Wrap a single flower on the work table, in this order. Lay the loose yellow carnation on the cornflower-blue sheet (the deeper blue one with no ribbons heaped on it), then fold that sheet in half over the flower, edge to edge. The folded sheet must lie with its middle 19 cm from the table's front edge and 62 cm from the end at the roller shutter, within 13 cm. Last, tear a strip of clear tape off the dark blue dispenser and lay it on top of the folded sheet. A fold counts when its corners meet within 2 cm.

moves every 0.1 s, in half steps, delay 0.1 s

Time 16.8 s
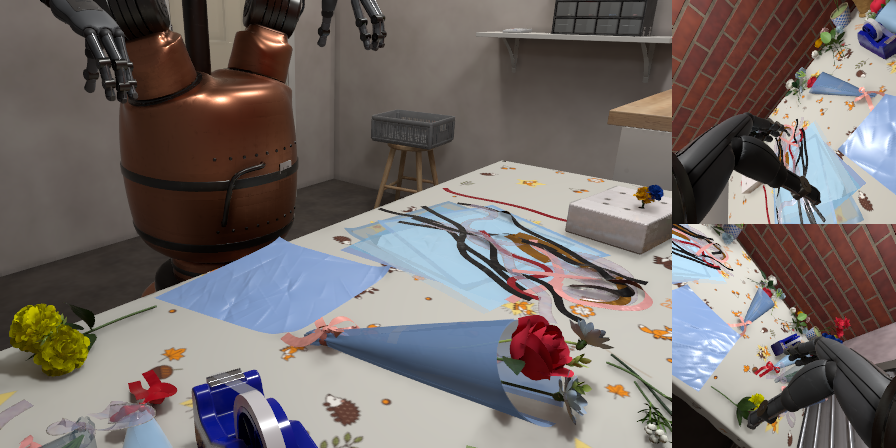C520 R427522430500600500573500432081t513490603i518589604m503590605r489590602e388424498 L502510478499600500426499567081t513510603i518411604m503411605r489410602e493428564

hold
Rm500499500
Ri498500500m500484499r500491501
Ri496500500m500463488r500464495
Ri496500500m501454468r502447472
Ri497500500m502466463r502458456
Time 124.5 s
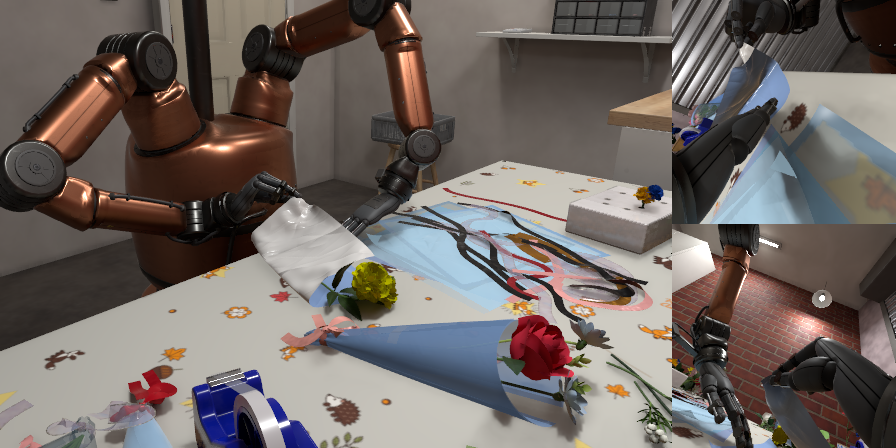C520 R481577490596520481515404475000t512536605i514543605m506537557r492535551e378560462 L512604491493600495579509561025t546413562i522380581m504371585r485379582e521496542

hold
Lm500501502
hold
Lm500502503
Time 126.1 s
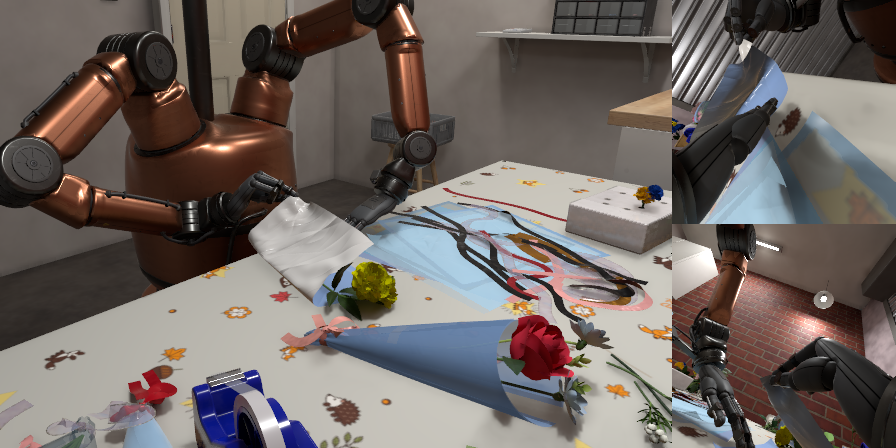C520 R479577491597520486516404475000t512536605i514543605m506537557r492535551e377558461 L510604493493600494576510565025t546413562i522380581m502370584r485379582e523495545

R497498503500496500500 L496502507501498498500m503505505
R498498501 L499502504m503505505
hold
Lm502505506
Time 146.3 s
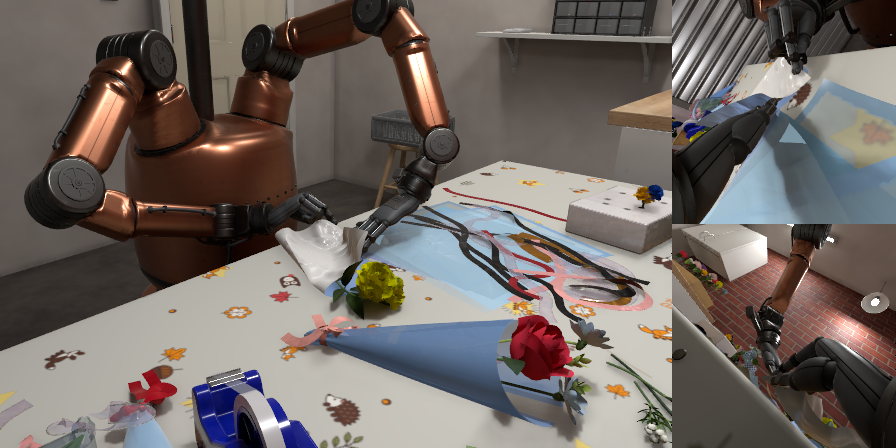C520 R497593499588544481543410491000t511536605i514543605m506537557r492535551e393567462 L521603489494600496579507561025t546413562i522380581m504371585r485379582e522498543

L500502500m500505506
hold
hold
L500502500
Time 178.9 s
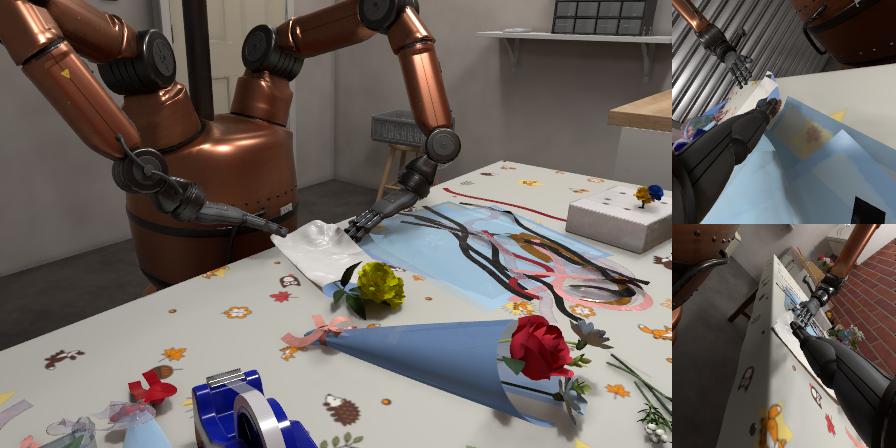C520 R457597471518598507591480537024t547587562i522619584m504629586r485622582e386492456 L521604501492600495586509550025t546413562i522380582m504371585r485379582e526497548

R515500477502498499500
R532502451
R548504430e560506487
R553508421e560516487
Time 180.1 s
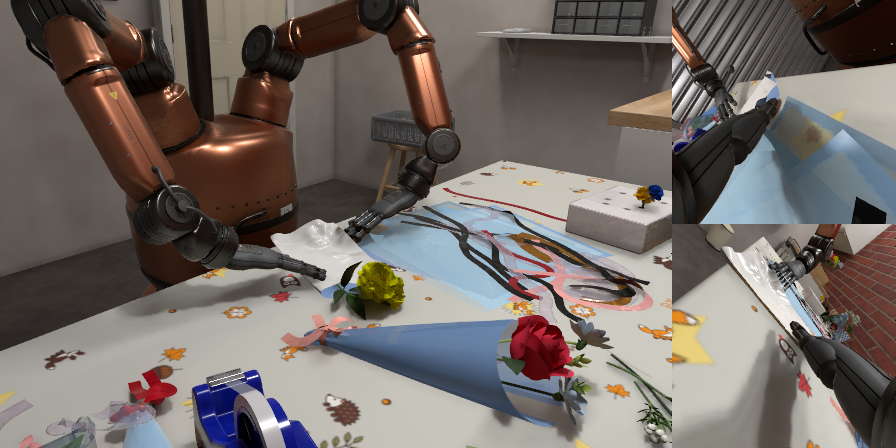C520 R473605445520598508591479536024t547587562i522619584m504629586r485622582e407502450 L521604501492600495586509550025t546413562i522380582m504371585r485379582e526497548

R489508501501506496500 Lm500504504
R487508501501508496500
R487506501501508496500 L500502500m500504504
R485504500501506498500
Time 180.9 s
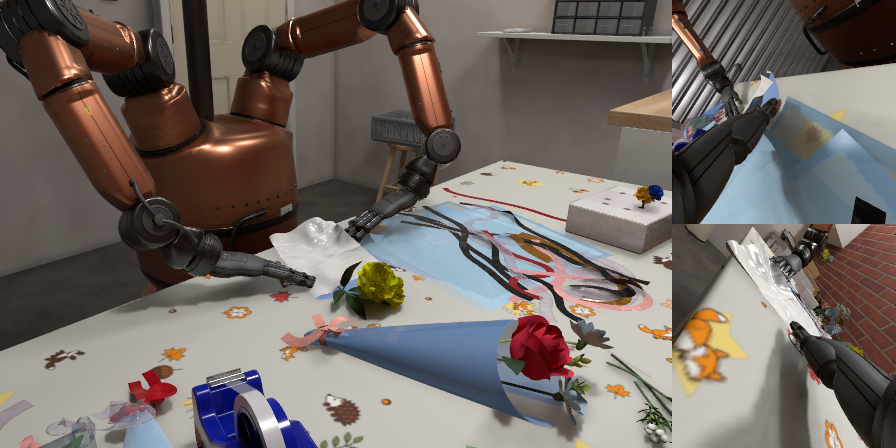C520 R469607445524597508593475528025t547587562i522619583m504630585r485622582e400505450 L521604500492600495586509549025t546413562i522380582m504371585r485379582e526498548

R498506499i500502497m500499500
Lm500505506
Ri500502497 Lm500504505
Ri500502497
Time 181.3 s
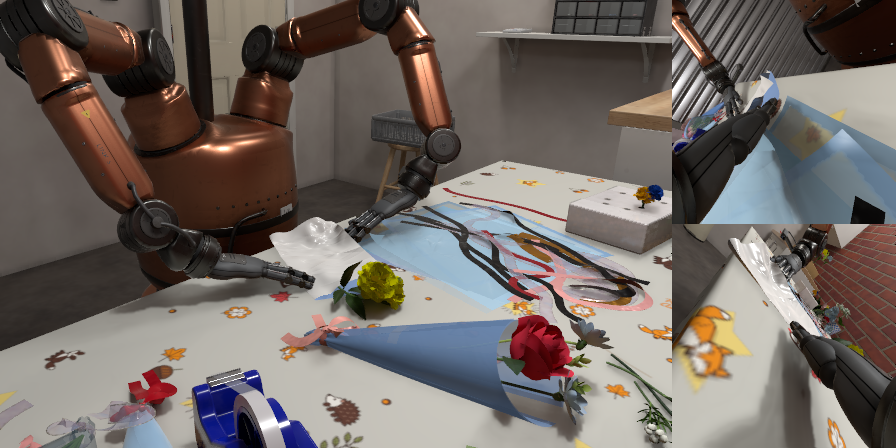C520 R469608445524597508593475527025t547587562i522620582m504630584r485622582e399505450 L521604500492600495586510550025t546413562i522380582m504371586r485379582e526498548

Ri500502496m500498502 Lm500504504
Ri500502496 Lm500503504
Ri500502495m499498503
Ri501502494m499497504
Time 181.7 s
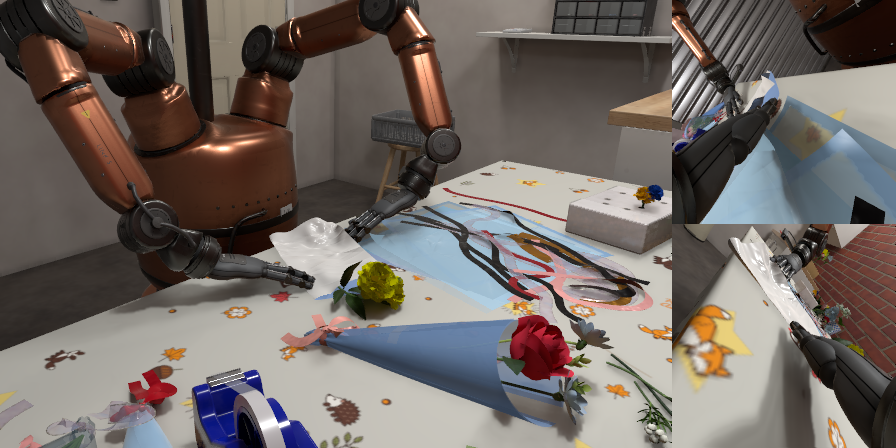C520 R469608445524597508593475527026t547587562i522621581m504630583r485622581e399505450 L521604501492600495586510550025t546413562i522380582m504371586r485379582e526498548

Ri501502497r500499501
Ri500499501 Lm500504504
Ri500498503m500496505
Lm500503503
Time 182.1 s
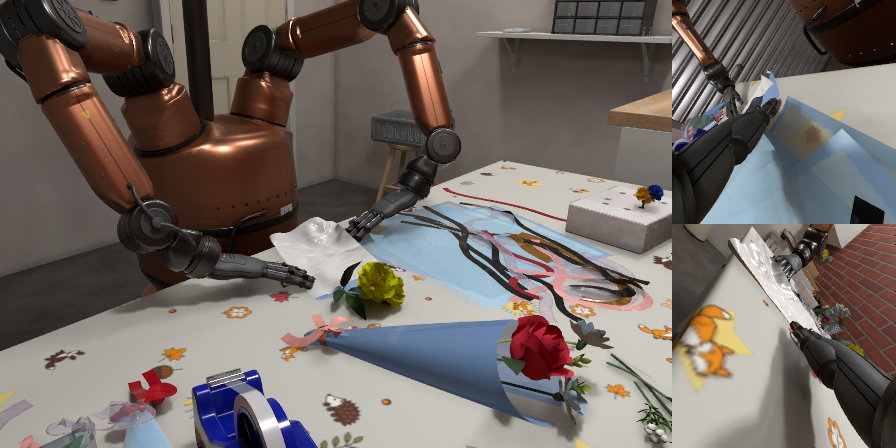C520 R469608445524597508593475528026t547587562i523622579m504630584r485622582e399506450 L521604501492600495586510550025t546413562i522380582m504371586r485379582e526498548

Ri500499502
Rm499495505r501499501 Lm500504504
Rm499495506r500499500
R500502500
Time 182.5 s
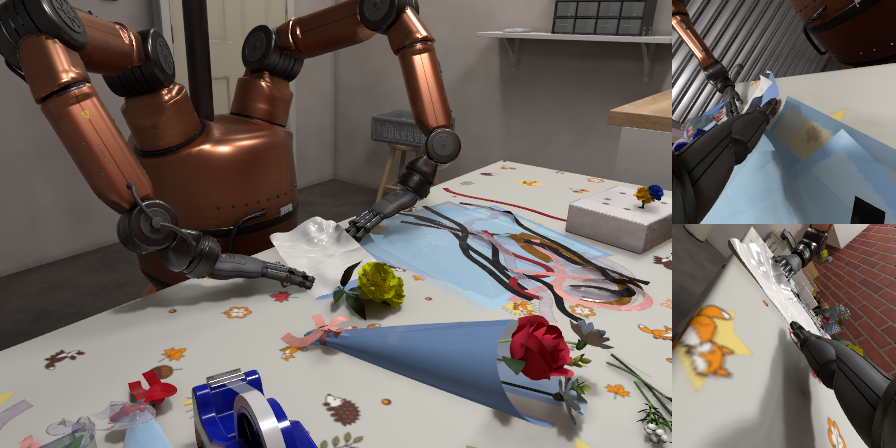C520 R469608445524597508593475528025t547587562i523621581m504630584r485621582e399506450 L521604500492600495586509549025t546413562i522380582m504371585r485379582e526498548

hold
Rm499495506
Rr500500501
Rm499495505
Rm500496504r500501500
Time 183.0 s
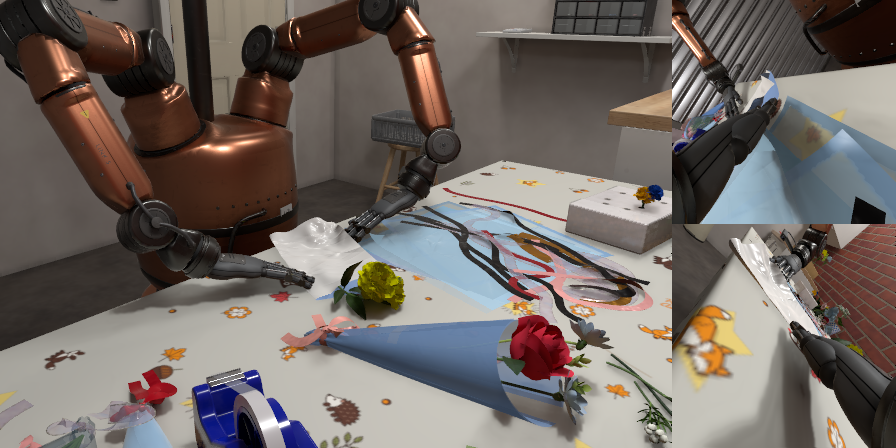C520 R469608445524597508593474528025t547587562i523621581m504630585r485621582e399506450 L521604500492600495586509549025t546413562i522380582m504371585r485379582e526498548

hold
Rm500494506
hold
hold
hold
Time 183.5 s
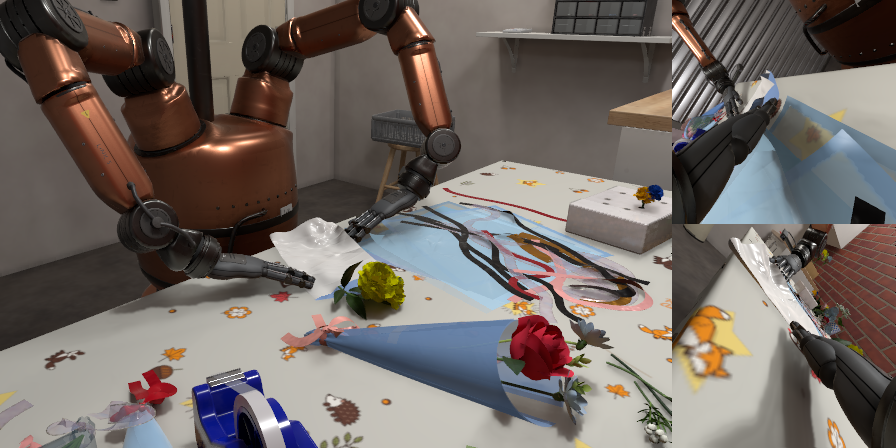C520 R469608445524597508593474528025t547587562i523621581m504629585r485622582e399505450 L521604500492600495586509549025t546413562i522380582m504371585r485379582e526498548

Rm499494506
hold
hold
Rm500494507
hold
Rm500493507
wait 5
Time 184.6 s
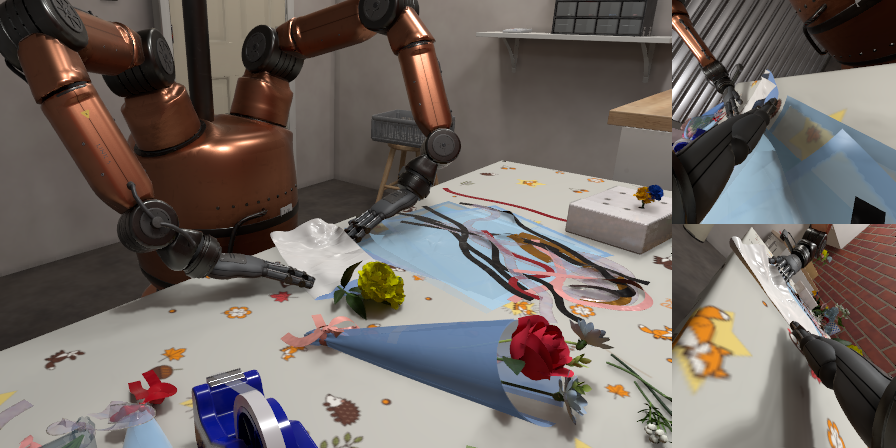C520 R469607445524597508593474528025t547587562i523621581m504629585r485622582e399505450 L521604500492600495586510550025t546413562i522380582m504371586r485379582e526498548

hold
Rm500493507
Lm501505505
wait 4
Lm500505505
Rm500493508
Lm500505506
hold
hold
Lm500504505
hold
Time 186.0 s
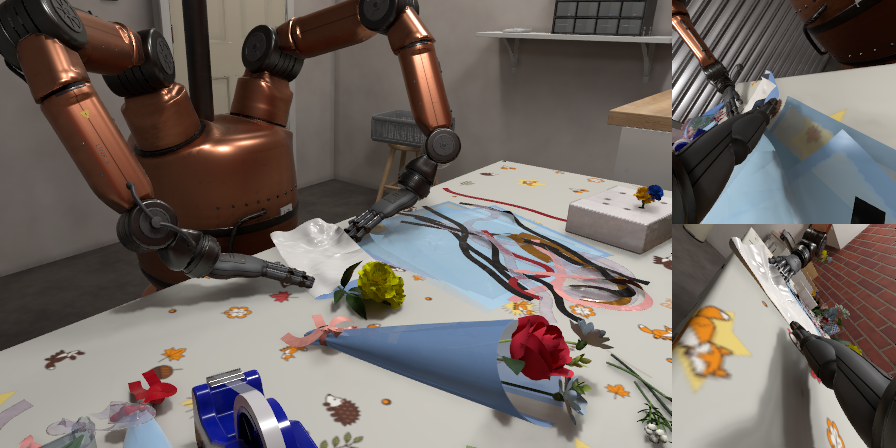C520 R469607445525597508593474527025t547587562i523621581m504629586r485622582e399505450 L521604500492600495586510550025t546413562i522380582m504371586r485379582e526498548

Lm500505505
Lm500504504
Lm500507507
Rm499493507 L500502500m500504504
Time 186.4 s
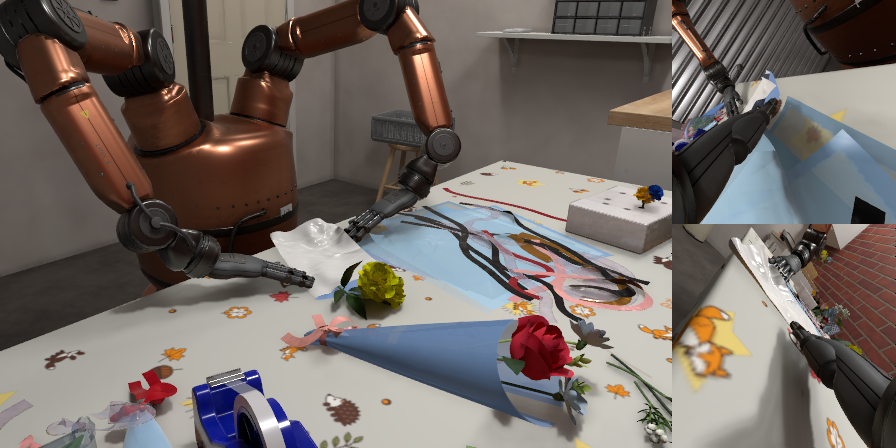C520 R469607445525597508593474527025t547587562i523621581m504629586r485622582e399506450 L521604500492600495586510549025t546413562i522380582m504372586r485379582e526498548

Lm500503503
hold
Lm500504503
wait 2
Lm501505505
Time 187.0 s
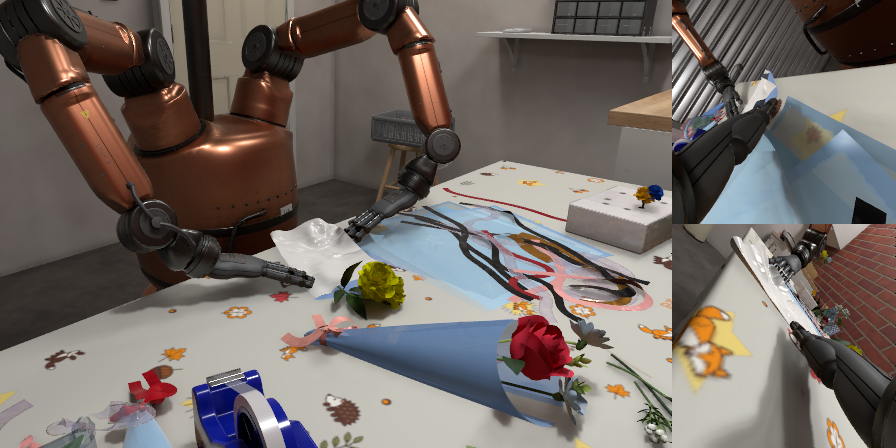C520 R469607445525597508593474528025t547587562i523621581m503629586r485622582e399506450 L521604500492600495586509549024t546413562i522380582m504372585r485379582e526498548

Lm501504505
Rm500493506
Lm500505505
Lm500504505
hold
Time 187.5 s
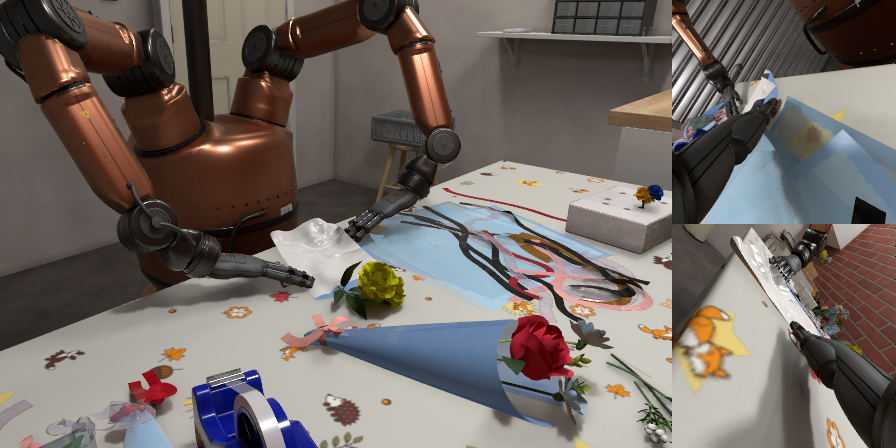C520 R469607445525597508593474528025t547587562i523621581m504628585r485622582e399506450 L521604500492600495586509550025t546413562i522380582m504372586r485379582e526497548

hold
Rm500494507
Lm500503504
hold
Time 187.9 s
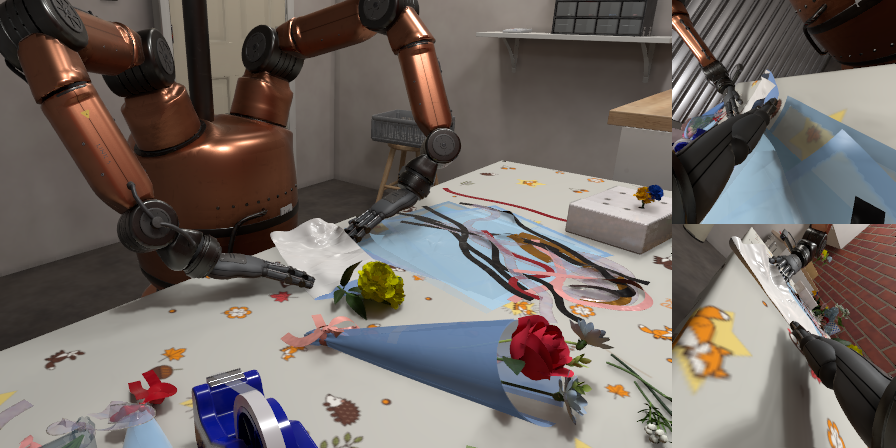C520 R469608445525597508593474527025t547587562i523621581m504629585r485622582e399505450 L521604501492600495586509550025t546413562i522380582m504371586r485379582e526497548

Lm500504504
Lm501507507
Lm501506506
Lm500504503
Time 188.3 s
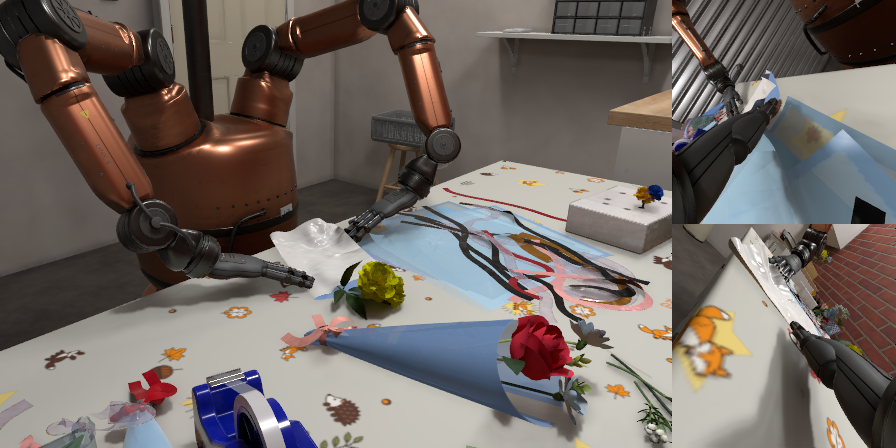C520 R469607445525597508593474527025t547587562i523621581m504629585r485622582e399505450 L521604500492600495586510550024t546413562i522380582m504372586r485379582e526498548

Lm500503502
Rm499493507
Lm500504504
hold
L500500500
hold
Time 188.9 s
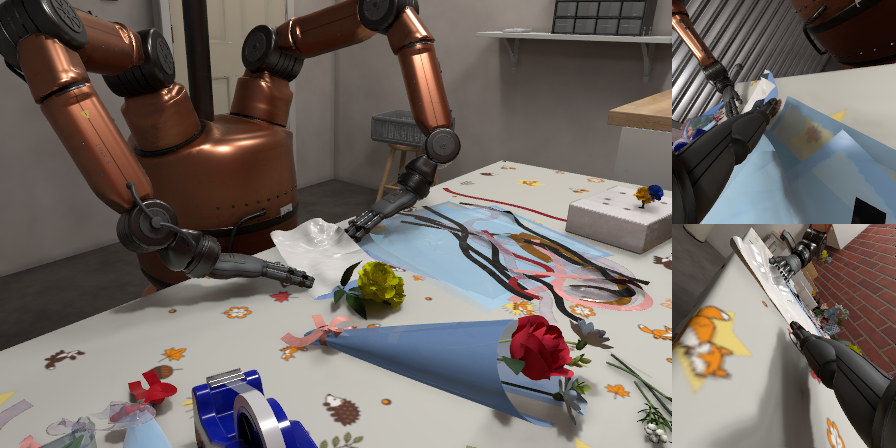C520 R469607445525597508593474528025t547587562i523621581m504629586r485622582e399505450 L521604500492600495586509550025t546413562i522380582m504372585r485379582e526497548

L500502500
hold
hold
Lm501504505
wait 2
Lm501503504
Rm500494507
hold
Lm500503504
Lm500504504
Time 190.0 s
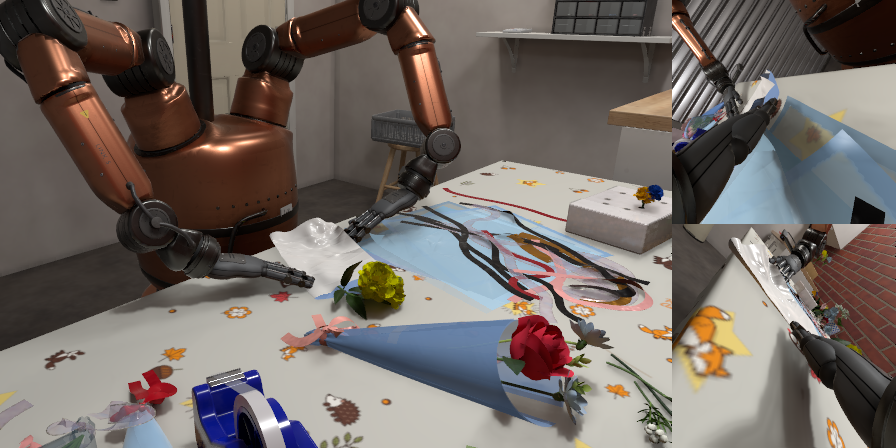C520 R469607445525597508593474528025t547587562i523621581m504629586r485622582e399506450 L521604501492600495586509550025t546413562i522380582m504371586r485379582e526497548

Rm499494506 Lm500505505
hold
Lm500502502
Lm500503503
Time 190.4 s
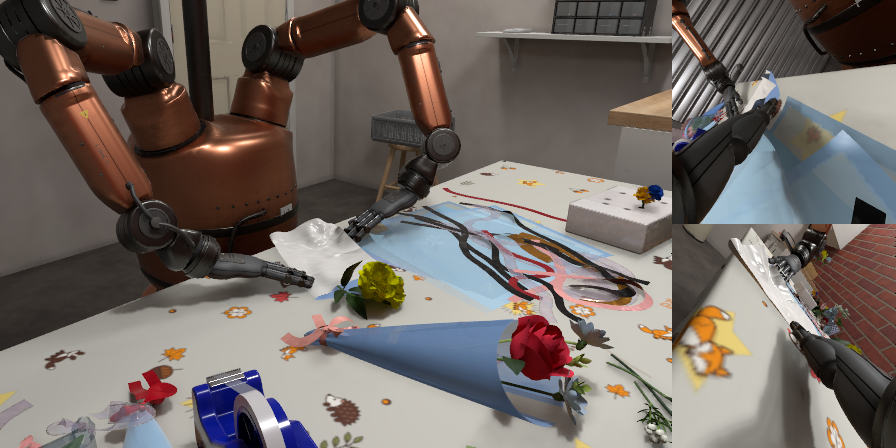C520 R469607445525597508593474528025t547587562i523621581m504629586r485622582e399506450 L521604500492600495586510550025t546413562i522380582m504371586r485379582e526497548

hold
Lm500503503
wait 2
R500496500498502506500m500493506
R499486498498502508500
R497476497498498508500
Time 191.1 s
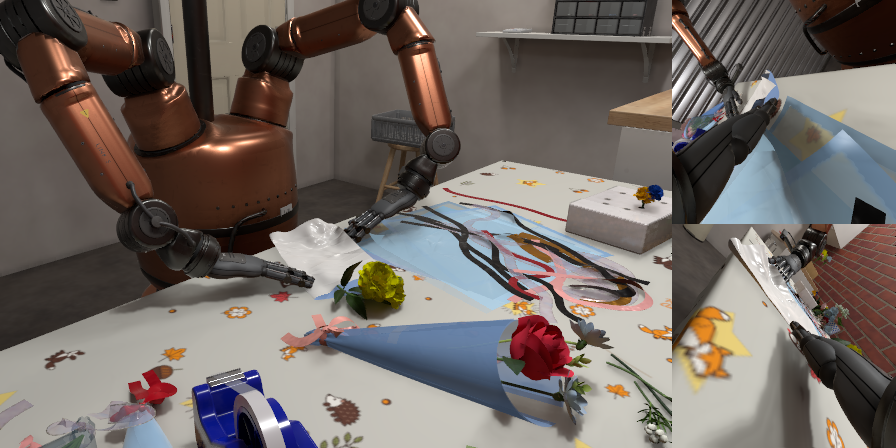C520 R469607445523597507593476527024t547587562i523621581m504627587r485622582e399503450 L521604500492600495586509550025t546413562i522380582m504371585r485379582e526498548

R492470498498494508500
R482462514497492510500m500502499e500452515 Lm500503504
R469460531497492512500m500504497e492442521
R460464549494490513500m500504496e495436526
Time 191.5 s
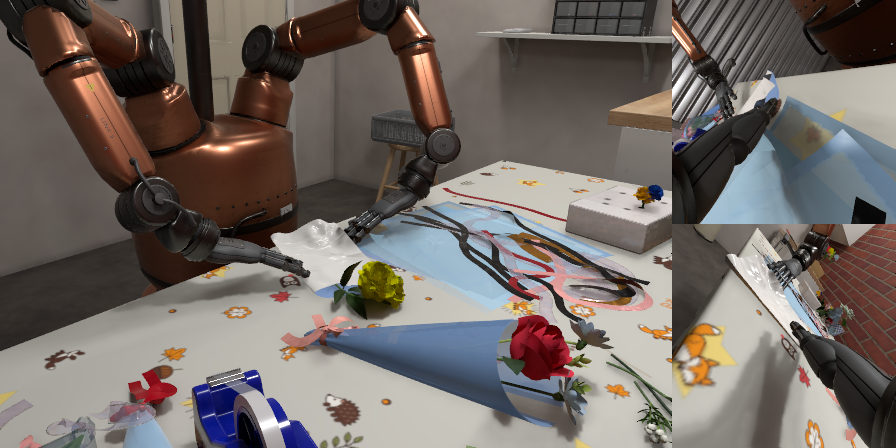C520 R467601445518598506593481531022t547587562i523621581m504623591r485622582e400496452 L521604500492600495586509550025t546413562i522380582m504371585r485379582e526497548

R458470561494488515500m500504496e496440528
R460480562496492513500e489454524
R466490555497496512500e483470516
R480494534e487484509
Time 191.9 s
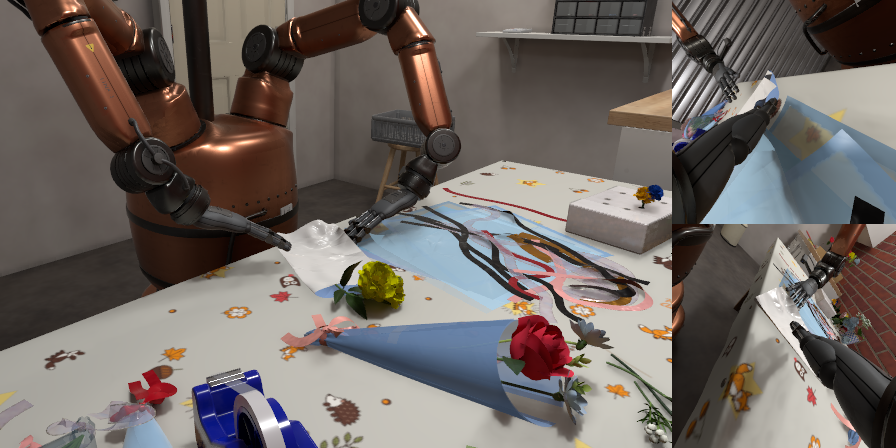C520 R456594459506600503592493538025t547587562i523621581m504629586r485622582e397482459 L521604501492600495586509550025t546413562i522380582m504371585r485379582e526497548

R493498511r500500499e497496503
L500502500
R500500500r500499500
Rr500500501 Lm500503503
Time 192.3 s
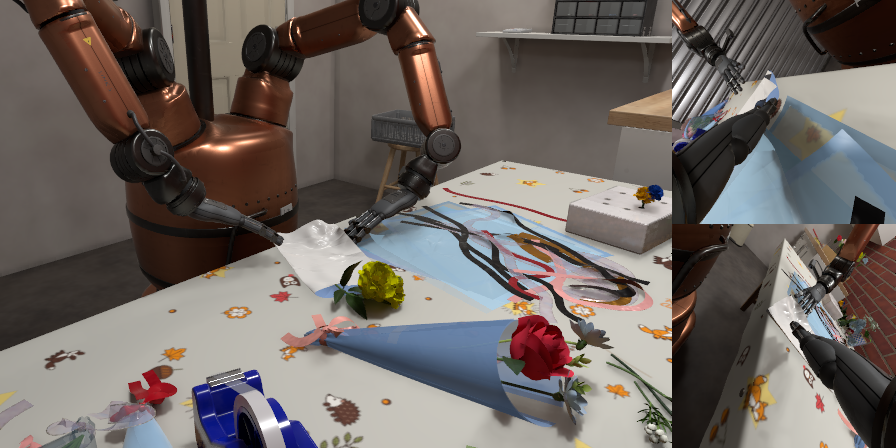C520 R455594462505600502592495539025t547587562i523621581m504629585r485622582e397482459 L521604500492600495586509550025t546413562i522380582m504371586r485379582e526497548

R499500504501500498500
R498510516504500493500
R495520532506500485500r500500499
R492526543508500477500r500501498
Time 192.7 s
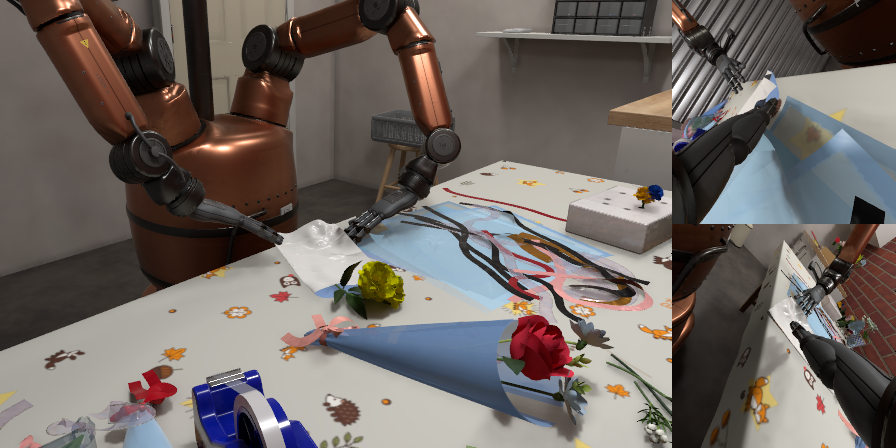C520 R454595464509600504592491538025t547587562i523621581m504629585r485622582e392486457 L521604501492600495586509550025t546413562i522380582m504371585r485379582e526497548

R489528547511502476500 Lm500504503
R493522540508502479500r500501499
R496518528507500483500r500502498
R497520518r500501498 Lm500502502
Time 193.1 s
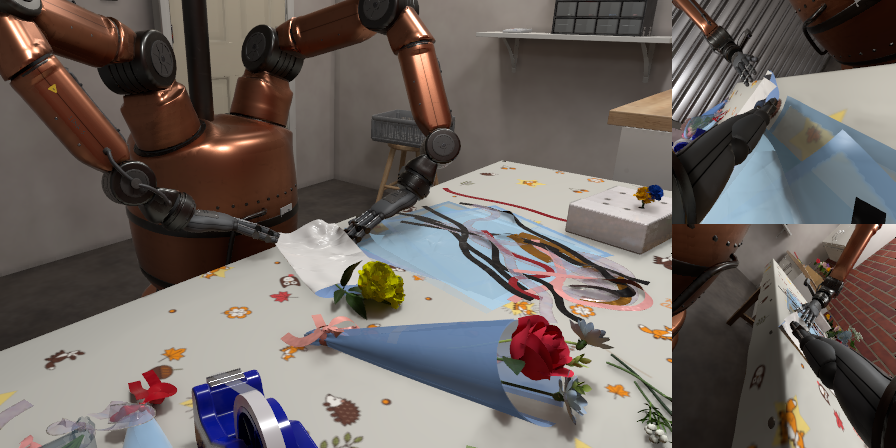C520 R453600473523597510590475537025t547587562i523621581m504629585r485621583e381498455 L521604500492600495586509550025t546413562i522380582m504371585r485379582e526497548

R500520508r500502498 Lm500501502
R503516503r500500499
R504512501 Lm500502503
R504510501r500499501 L500502500m500504505
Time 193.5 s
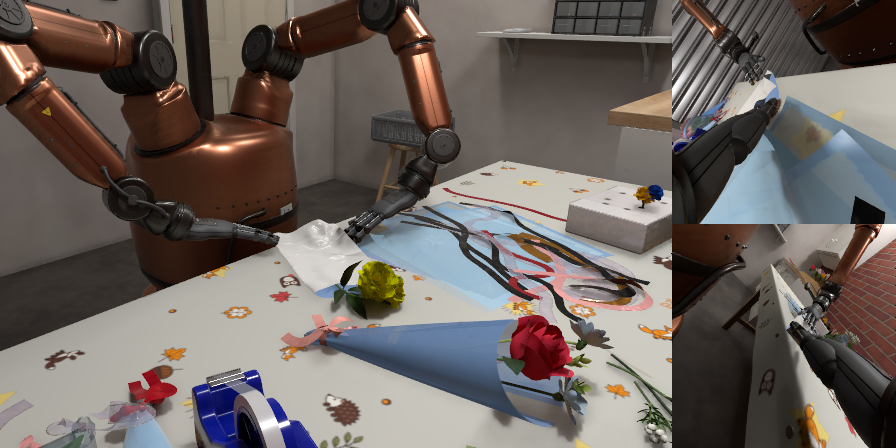C520 R453605475527596512588471537025t547587562i523621581m504629585r485622581e378505454 L521604501492600495586509550025t546413562i522380582m504370584r485379582e526497548

R506508502 Lm500505505
R505506504 Lm500505505
R507506504
R507506504 Lm500505506
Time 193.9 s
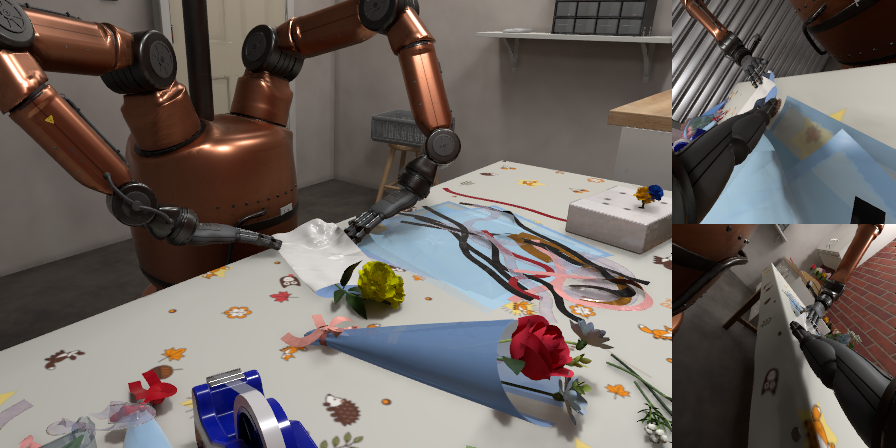C520 R455607476527596512588471536025t547587562i523621581m504629585r485621582e379508453 L521604500492600495586509549025t546413562i522380582m504371585r485379582e526498548

R508506502
R508504502
R507504504
hold
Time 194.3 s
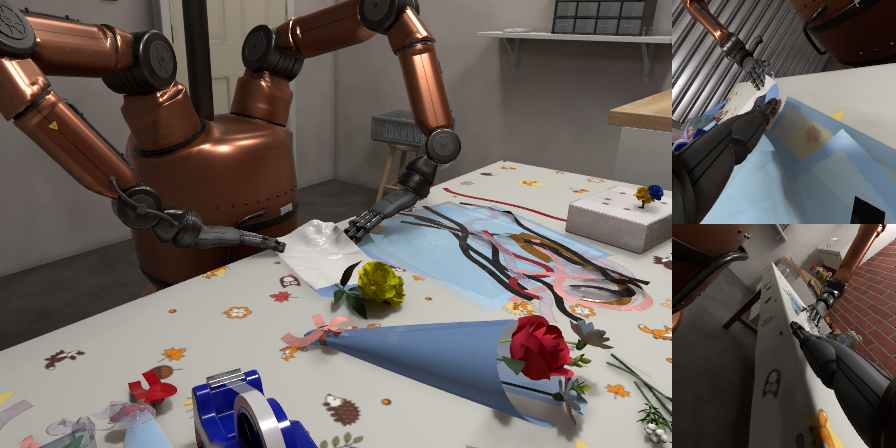C520 R456608477527596512588471537025t547587562i523621581m504629585r485621582e379510453 L521604500492600495586510549025t546413562i522380582m504371586r485379582e526498548

R500502500
R500502500
R500504500 L499502502502500499500
hold
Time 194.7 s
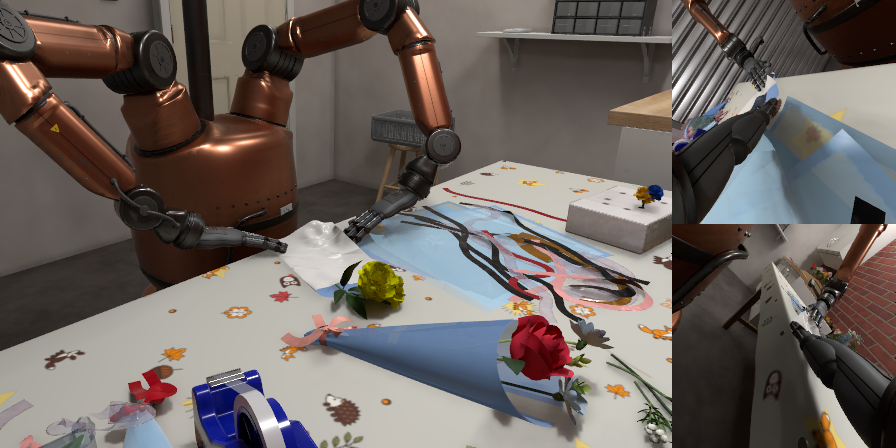C520 R457608477527596512588471537025t547587562i523621581m504630585r485621582e379510453 L521604500492600495586510549025t546413562i522380582m504371586r485379582e526498548

Rm500499501
hold
Rm500498502
hold
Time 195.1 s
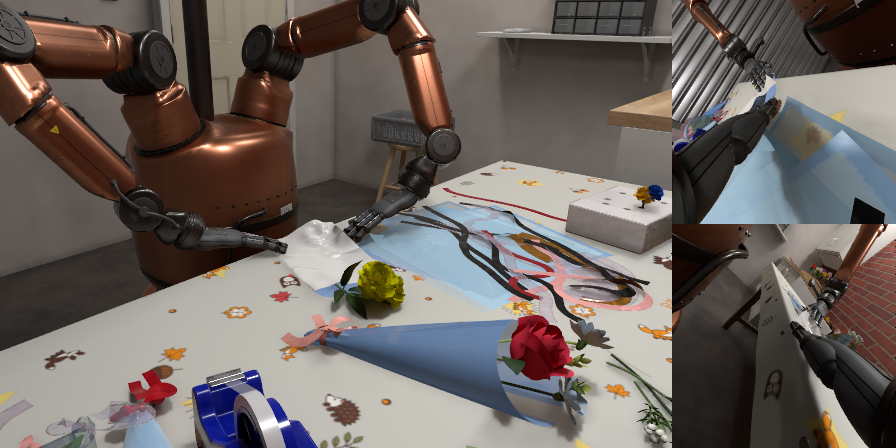C520 R457609477527596512588471537025t547587562i523621581m504630584r485622582e379511453 L521604501492600495586510550025t546413562i522380582m503371586r485379582e526498548

R500498500 Lm501504504
R494492498496500507500m500498503
R489486495492500514500
R489482495491500518500
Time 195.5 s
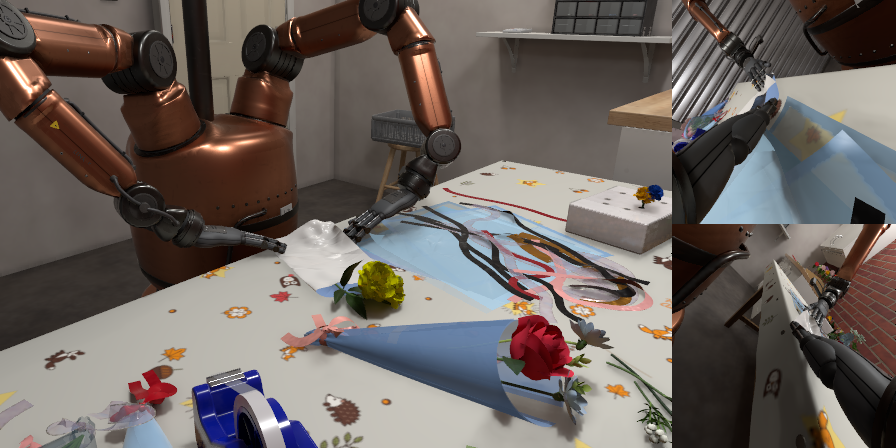C520 R455607476522597509590476537025t547587562i523621581m504629585r485622582e380507453 L521604501492600495586510550025t546413562i522380582m503371586r485379582e526498548

R489482495492500521500m500498502
R488484497492500521500
R492488498493500517500
R496496499495500509500
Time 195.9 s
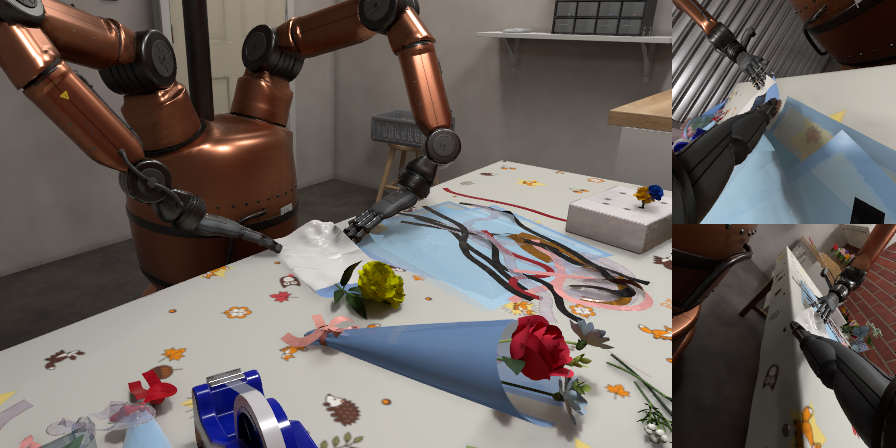C520 R453604475509600504592490538025t547587562i523621581m504629586r485622582e383499454 L521604501492600495586510550025t546413562i522380582m503371585r485379582e526498548

R498502499 Lm501504505
R500504500
Rm500497503
R500502500
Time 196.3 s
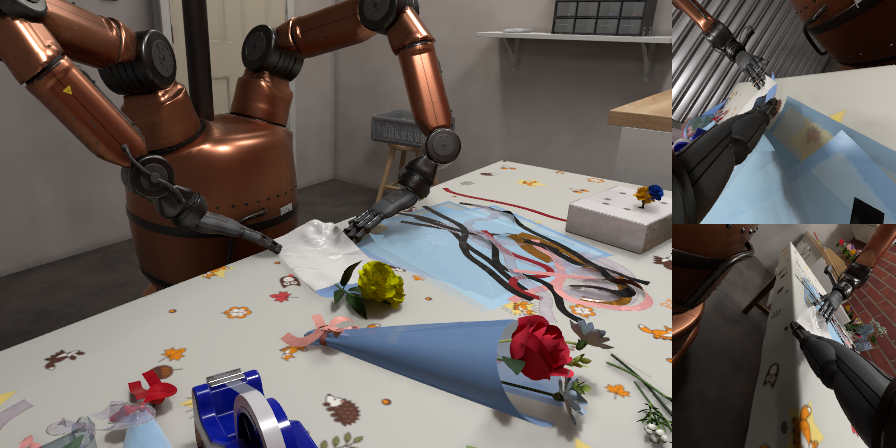C520 R452604475507600502592492538026t547587562i523621581m504630584r485622582e384497454 L521604501492600495586510550025t546413562i522380582m503371586r485379582e526498548

Rm500496504
hold
hold
hold
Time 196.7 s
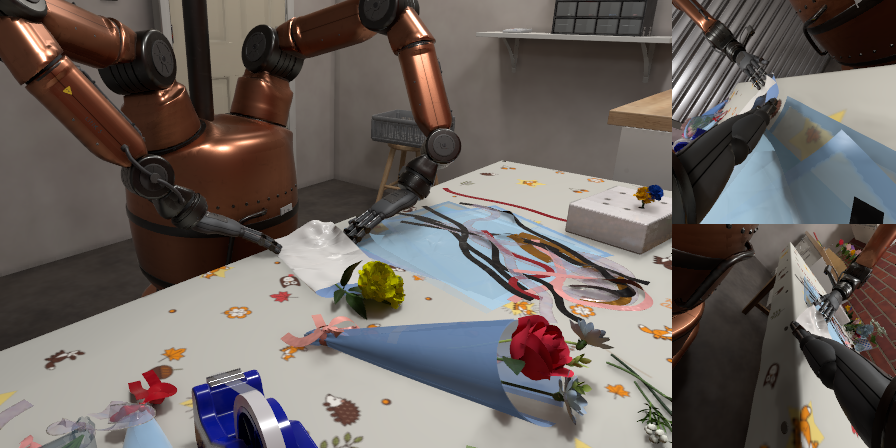C520 R453604475507600502592492538025t547587562i523621581m504630584r485622582e384498454 L521604501492600495586510550025t546413562i522380582m503371586r485379582e526498548

Rm500496505
Lm502505504
hold
R502504501m500495505 Lm502504503
R504502501 Lm501504504
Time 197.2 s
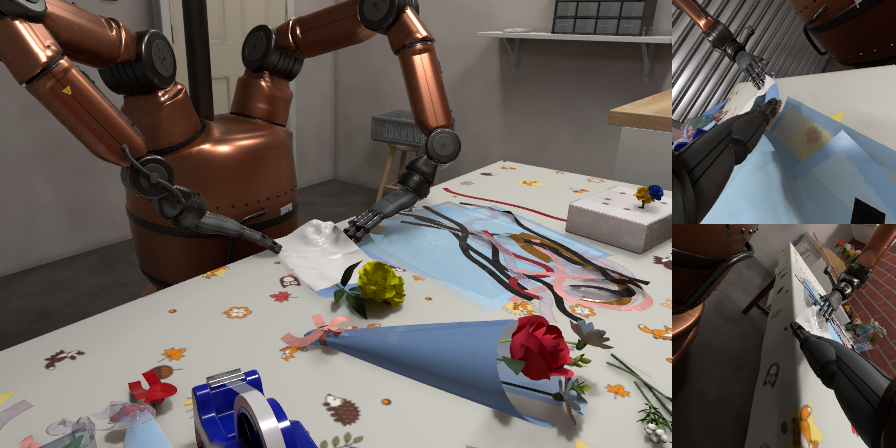C520 R453604475508600503592492538025t547587562i523621581m504630584r485622582e384498454 L521604501492600495586510550024t546413562i522380582m504372585r485379582e526498548

R506502502m500495506 Lm501503503
R505502504
R505502504m500495506
R507504504 Lm501503504
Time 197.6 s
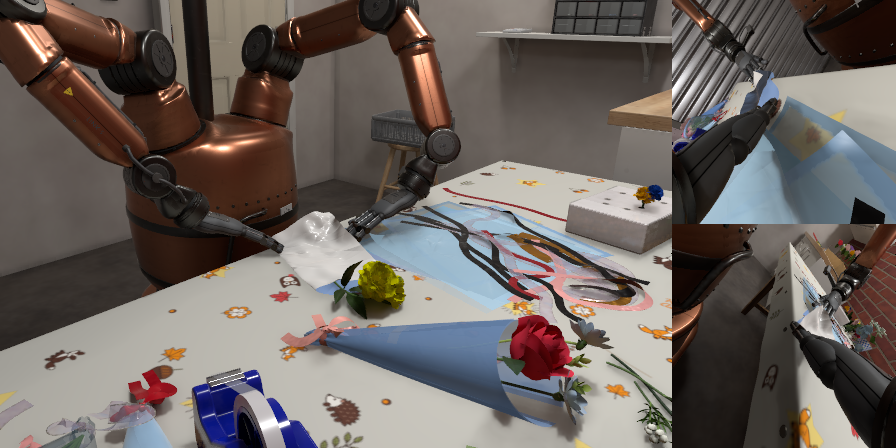C520 R453604475508600503592492538025t547587562i523621581m504629585r485622582e384498454 L521604501492600495586509550025t546413562i522380582m504371585r485379582e526498548

hold
R502504501
L500502500m501504505
hold
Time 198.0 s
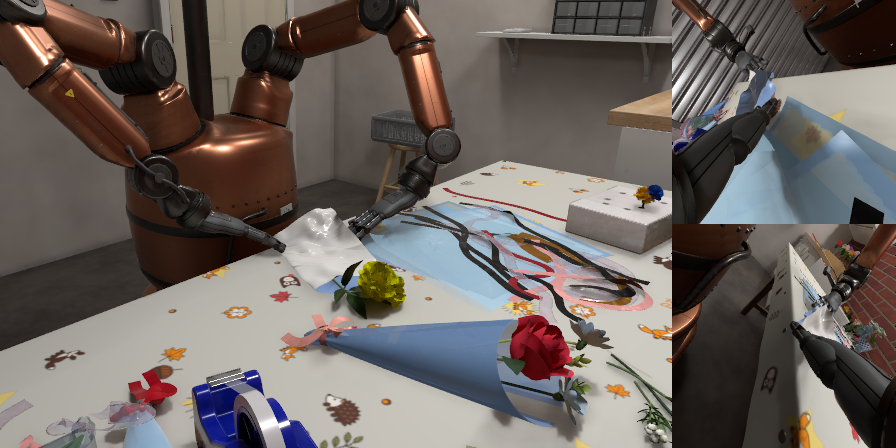C520 R454604476508600503592491538025t547587562i523621581m504629585r485622582e384499454 L521604501492600495586510550025t546413562i522380582m504371586r485379582e526498548

hold
Rm500494505 Lm500504505
R500502500 Lm500504504
Lm500505505
Lm500506506
Rm500495506 Lm500504504
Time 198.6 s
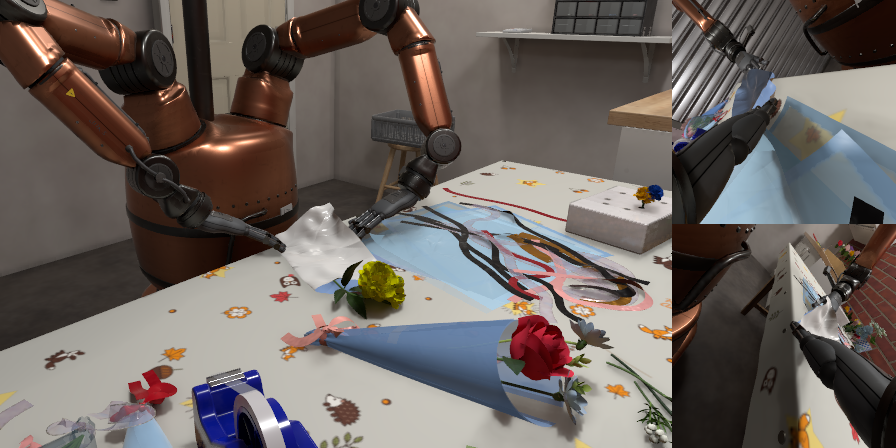C520 R455604476508600503592492538025t547587562i523621581m504628585r485622582e384499454 L521604501491600495586510550025t546413562i522380582m504371586r485379582e526498548

hold
hold
hold
hold
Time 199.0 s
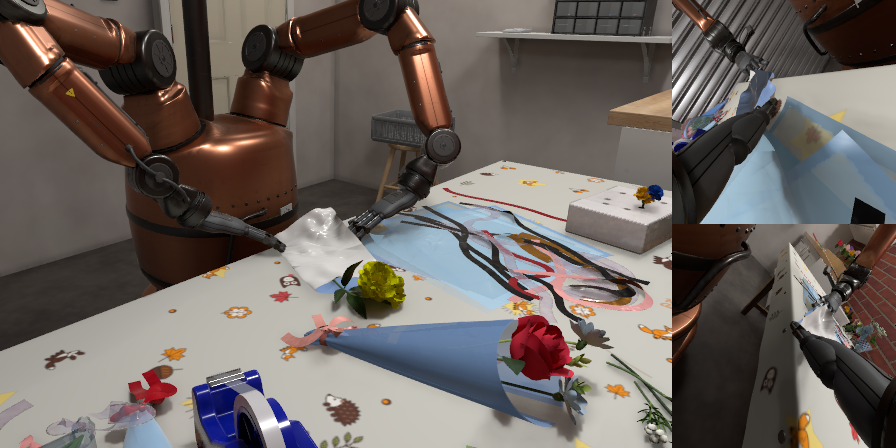C520 R455604476508600503592492538025t547587562i523621581m504628586r485622582e384499454 L521604501492600495586510550025t546413562i522380582m504371586r485379582e526498548

hold
R500502500
hold
Rm500495505
Rm500496505 L500498500
L500492500
L500486500
L500482500
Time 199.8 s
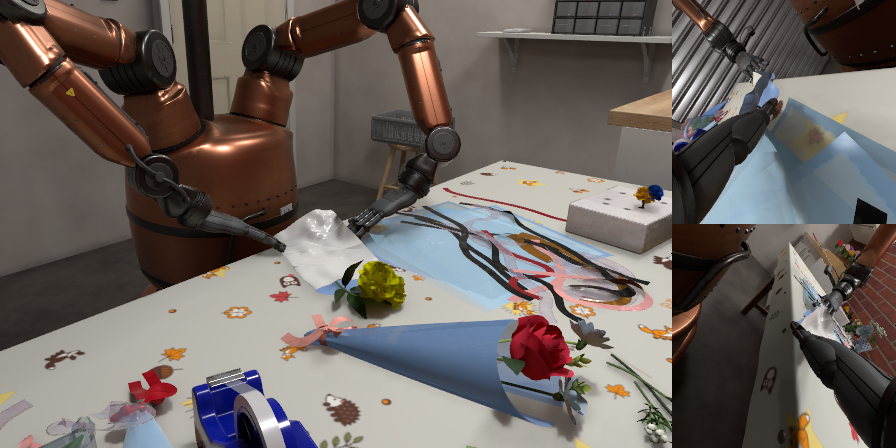C520 R454604476508600503592492538025t547587562i523621581m504629586r485622582e384499454 L521602501492600496586509550023t546413562i522380582m504374589r485379582e525496548

R500500500 L508482502m500498499
R500494500m500496504 L519482507m500497497
R498486499 L530478512m500497497
R498480499 L539472515
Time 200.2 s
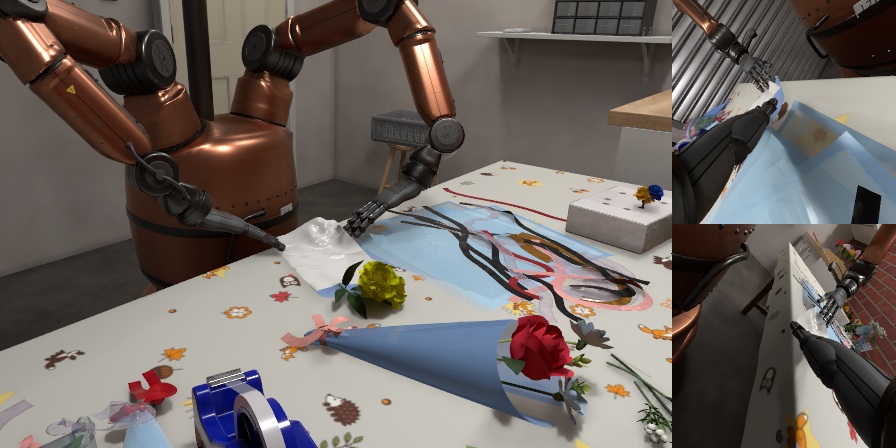C520 R454602476507600502592492538023t547587562i523621581m504625590r485622582e385496455 L525598502492600496586509550024t546413562i522380582m504372587r485379582e525493550

R494476492m500502498 L545470504496496505500
R491472481m500503496 L546468484490486512500m500499499
R495472465m500503496 L543470466485480517500m500499498
R501476451 L539472457484478520500
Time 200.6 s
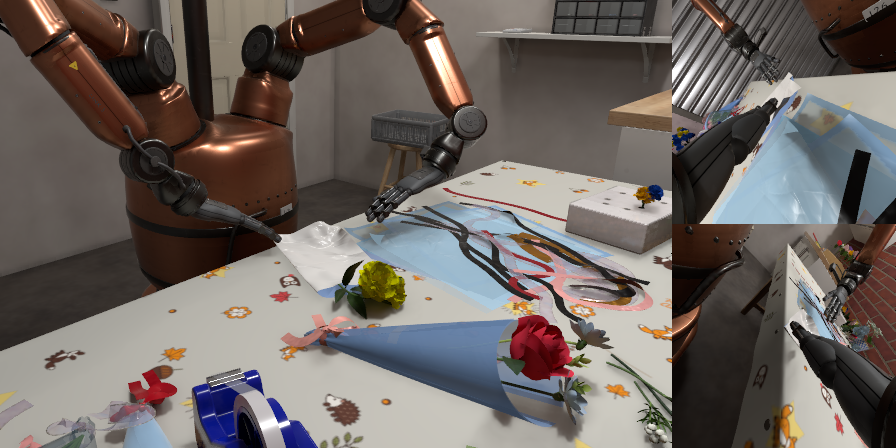C520 R453596471507600502592493538024t547587562i523621581m504627587r485622582e391486458 L534591499486598488581519556025t546413562i522380582m504370585r485379582e529495554

R504484449 L536474454484476520500
R503492457 L535478456484476520500m500499498e513534506
R501496473 L531478463485480517500m500499498
R501498490 L524484471488484513500
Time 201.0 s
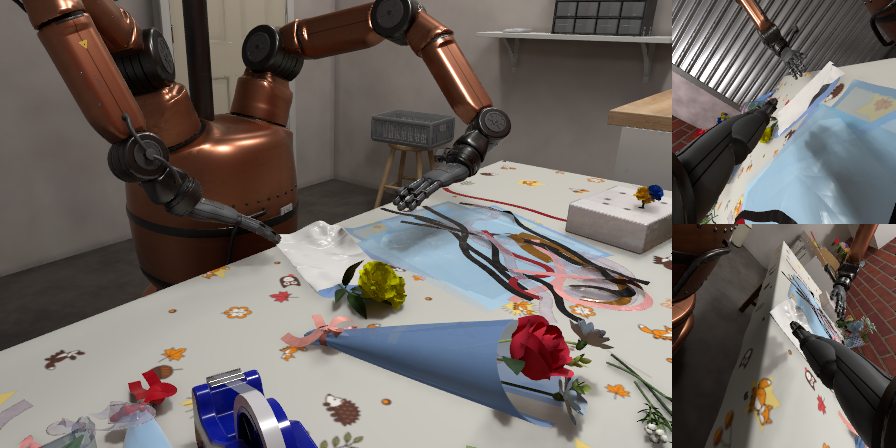C520 R454594462507600502592493538025t547587562i523621581m504628586r485622582e397481459 L542586489474593474566537565024t546413562i522380582m504373588r485379582e532503556

L514490481492490508500
hold
R500500500
hold
hold
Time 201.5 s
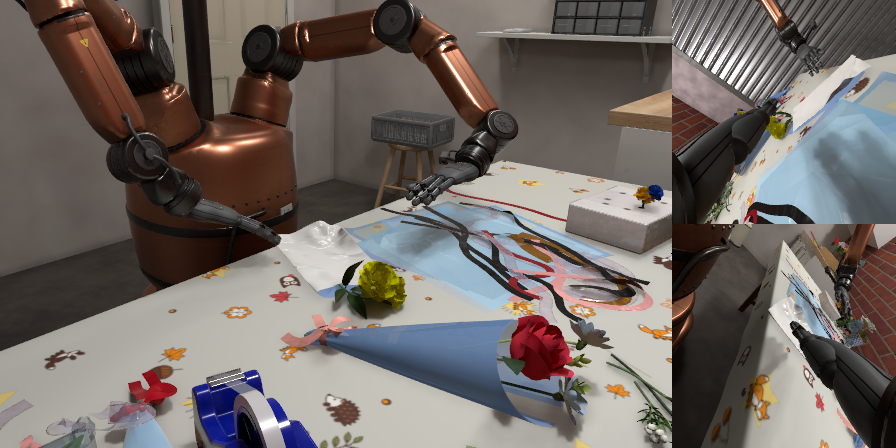C520 R454594462507600502592493538025t547587562i523621581m504628586r485622582e397481459 L543585486472591469562542567024t546413562i522380582m504373589r485379582e533505556

hold
L482502503504504495500
L462504508510508488500
L445506512515512483500
L434510513518514480500
